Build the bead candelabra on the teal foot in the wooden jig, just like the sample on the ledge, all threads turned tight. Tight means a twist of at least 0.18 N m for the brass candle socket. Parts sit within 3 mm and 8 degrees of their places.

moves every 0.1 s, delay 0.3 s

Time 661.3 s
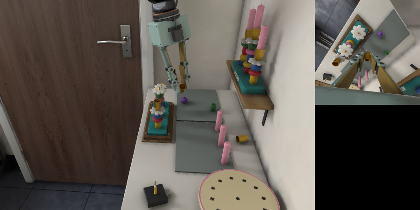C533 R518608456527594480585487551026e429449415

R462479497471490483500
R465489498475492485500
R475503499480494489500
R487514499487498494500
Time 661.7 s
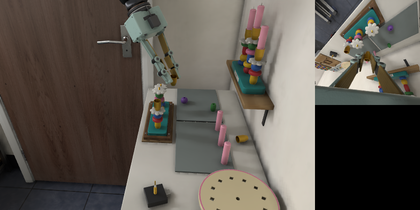C533 R507598454550573454573493568026e412450431

R494515500
R498510500
hold
hold
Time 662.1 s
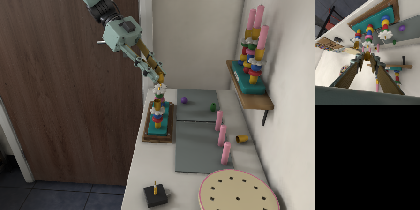C533 R497599454563553443567500575026e407460443

hold
R500503500
R500507501
R500509501
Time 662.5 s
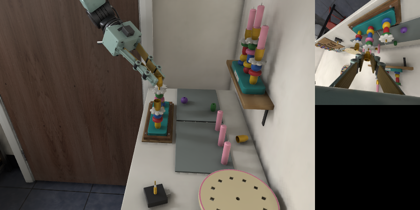C533 R497601454563553443567500574026e407460443

R500508500
R500508500
hold
hold
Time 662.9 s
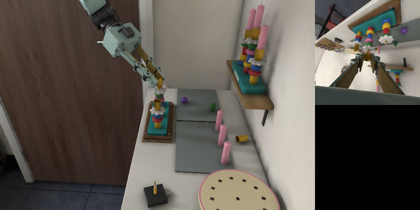C533 R497602454563552443567500574026e408462444

hold
hold
hold
R500500500500500500512
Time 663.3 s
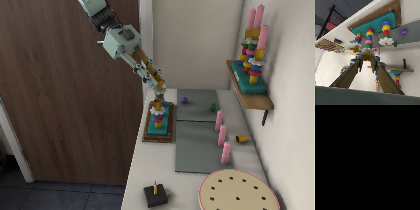C533 R497604454563553443567500574026e408463444

hold
hold
hold
hold
hold
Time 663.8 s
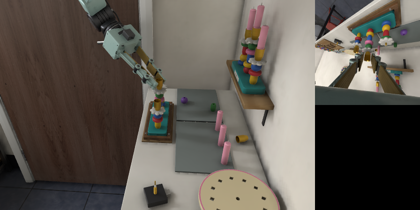C533 R497604454563553443567500574038e408463444

R500499499503500503500
R501498499507500508500
R502496497513499515500
R503496497520499522500
R503495496522497525500
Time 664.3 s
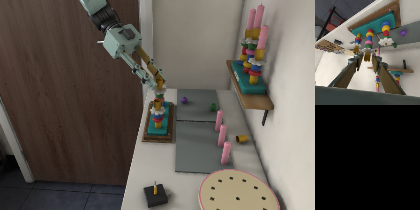C533 R497604454559561447567500574038e409459441

R504496497520494523500
R503498499516492520500
R503497498514491518500
R503498498512489516500
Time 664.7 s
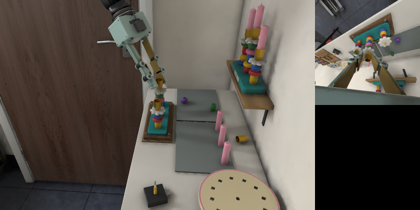C533 R498603452538587469562501579038e414442421

R503499498510485514500
R502499499507482512500
R502499498506481511500
R501500498504478510500
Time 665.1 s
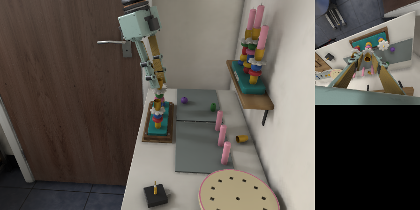C533 R499602452523597488545501589038e420435408

R501501499503475508500
R501500499502474507500
R501500499501472506500
R501500499501469505500
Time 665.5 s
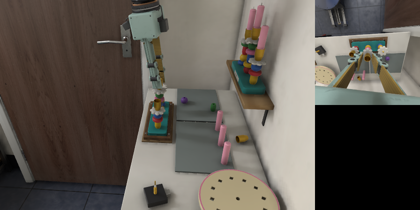C533 R500602451513599497518501598038e425434401

R501501500500466505500
R501500500499464504500
R501501500499463503500
R500500499499462502500
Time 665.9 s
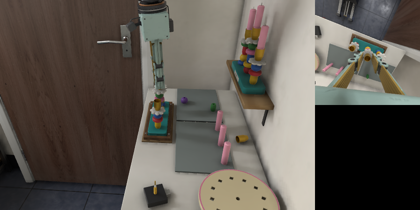C533 R500602451506600502472500596038e428435398

R501500500499461501500
R500500501499460501500
R500500500499459501500
R500500500499459500500
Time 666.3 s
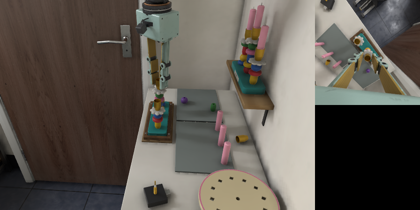C533 R500602451501600501420500560038e430437398

R500500500499459500500
R500500500500459500500
R500500500500459500500
R500500500500459500500
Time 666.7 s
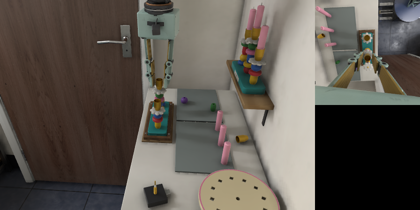C533 R500602451500600501401500510038e431437398

R500500501500462500500
R501500500500476500500
R500500500
hold
